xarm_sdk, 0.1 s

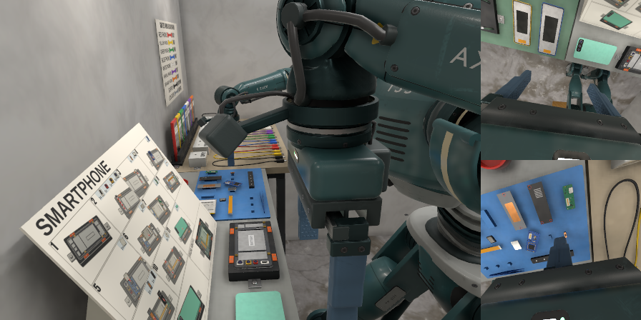R 405 -422 876, 0 -1 -100, 0 -100 1, 0. L 301 315 1051, 0 0 -100, 0 -100 0, 110. Base. Camera 368 562 1248, 1 -94 -35, -100 1 -5
right.set_servo_cartesian([404.9, -422.3, 875.6, 179.3, 0.1, 0.0])
right.set_gripper_position(0)
left.set_servo_cartesian([300.6, 315.0, 1051.0, -180.0, 0.1, 0.0])
left.set_gripper_position(850)
base.move(0.0, 0.0, 0.0)

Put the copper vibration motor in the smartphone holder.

right.set_servo_cartesian([404.7, -422.9, 882.1, 179.3, 0.1, 0.0])
right.set_gripper_position(34)
left.set_servo_cartesian([300.6, 315.2, 1051.0, -180.0, 0.0, 0.0])
